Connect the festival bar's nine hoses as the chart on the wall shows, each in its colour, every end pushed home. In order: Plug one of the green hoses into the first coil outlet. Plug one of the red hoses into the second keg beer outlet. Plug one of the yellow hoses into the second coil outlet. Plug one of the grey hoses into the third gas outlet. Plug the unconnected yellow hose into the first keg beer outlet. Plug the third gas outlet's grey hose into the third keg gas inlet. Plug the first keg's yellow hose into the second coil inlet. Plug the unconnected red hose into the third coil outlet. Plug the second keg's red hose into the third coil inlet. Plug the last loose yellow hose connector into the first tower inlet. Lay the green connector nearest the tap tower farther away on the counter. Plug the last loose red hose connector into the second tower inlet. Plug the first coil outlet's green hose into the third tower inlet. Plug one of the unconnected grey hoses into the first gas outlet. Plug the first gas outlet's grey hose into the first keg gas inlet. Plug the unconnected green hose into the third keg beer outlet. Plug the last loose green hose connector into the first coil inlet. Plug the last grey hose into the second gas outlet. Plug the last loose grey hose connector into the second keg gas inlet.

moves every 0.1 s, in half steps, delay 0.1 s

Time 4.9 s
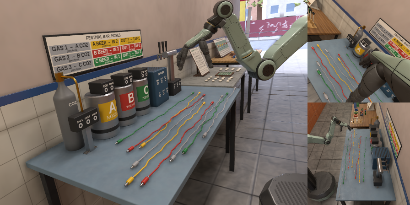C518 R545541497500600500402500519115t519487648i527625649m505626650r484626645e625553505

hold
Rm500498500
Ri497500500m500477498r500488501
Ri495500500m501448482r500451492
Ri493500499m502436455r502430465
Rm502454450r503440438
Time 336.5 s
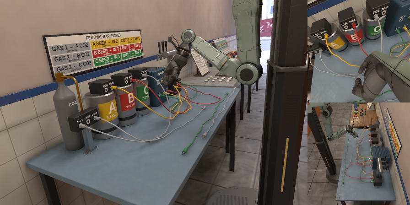C518 R515563514478565427453558566008t522537628i524576630m508553589r486548579e605553491

R553510570533470508500
R552512569535472507500
R552514569536472506500
R552516569538472505500
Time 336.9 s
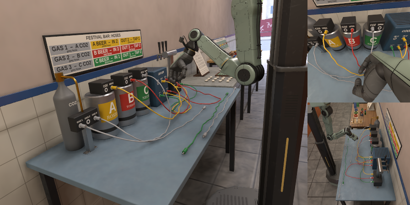C518 R527565530487580441435538566008t522537628i524576630m508553589r486548579e604553487

R549518568538474502500
R548522567540474501500
R549524566540474498500
R551526564542476497500
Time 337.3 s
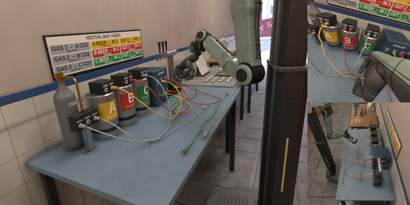C518 R538570546494593464421517559008t522537628i524576630m508553589r486548579e602553484

R549528566541478495500
R550532563541478493500
R549538561543480491500
R550542560543482491500
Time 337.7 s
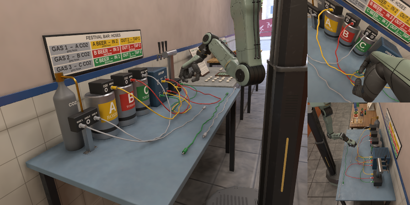C518 R549576561500600493412503547008t522537628i524576630m508553589r486548579e600552479

R552550559541486488500
R553558560540494484500
R545552549532500487500
R525528524517500493500
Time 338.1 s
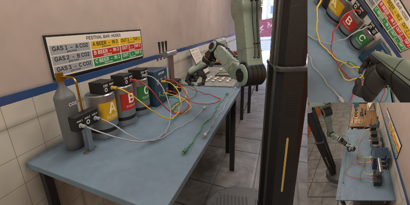C518 R560586575507597523408498538008t522537628i524576630m508553589r486548579e598550472

R507508507
hold
hold
hold
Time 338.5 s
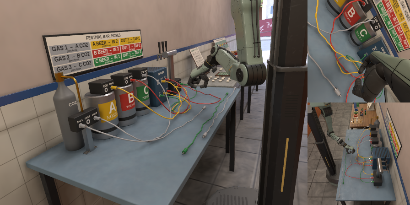C518 R564589579510595530408498538008t522537628i524576630m508553589r486548579e598550470

R523540518512508496500
R543576536523514491500
R542584531523514491500
R532576517519512492500
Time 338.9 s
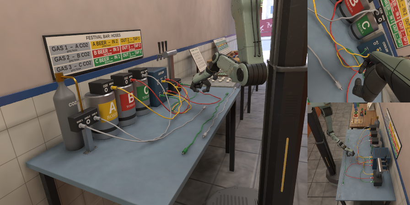C518 R569600584516591539410497544008t522537628i524576630m508553589r486548579e597549468

R519562506513508493500
R511546502508504497500
R504530499506502498500
R502518499
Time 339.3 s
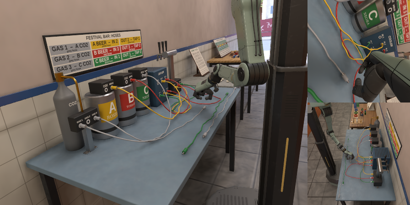C518 R573612586521587545412497548008t522537628i524576630m508553589r486548579e597548465

hold
R500502500
hold
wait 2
R494480499497496500500
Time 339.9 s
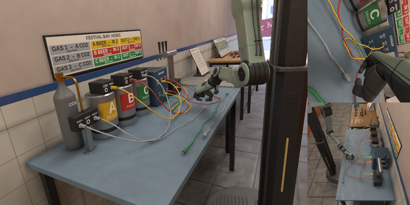C518 R573613586522586545412497548008t522537628i524576630m508553589r486548579e597548464

R486460500492490499500
R474450494486480498500
R462448485480470497500
R449446470475466496500
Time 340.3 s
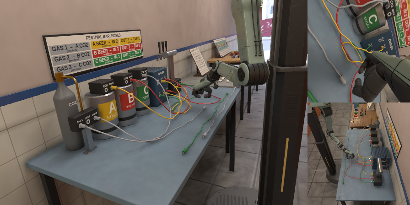C518 R570606585519589542409500541008t522537628i524576630m508553589r486548579e598549467

R441448456470464496500
R435450443470466499500
R431452434470466499500
R429454425471468501500
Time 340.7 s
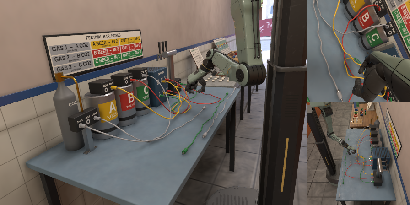C518 R557595575512595529401508515008t522537628i524576630m508553589r486548579e599551476

R427458419471470504500
R427460415473472507500
R426462410476472507500
R424466407477474509500
